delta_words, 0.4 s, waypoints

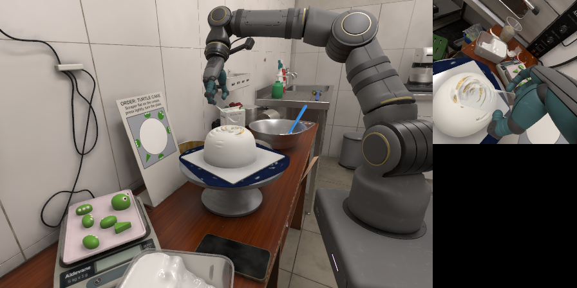R 5 107 586, 17 98 3, -52 12 -84, 23, tips 13 15 91, 14 64 92, 5 38 52. Base. Camera 1182, -1 35 94, 100 3 0

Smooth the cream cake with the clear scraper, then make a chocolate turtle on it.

R right 35 down 10 near 15 tipaway 18 ccw 43 tipleft 4 close 15t501513496i502486495m500500500 B500500500
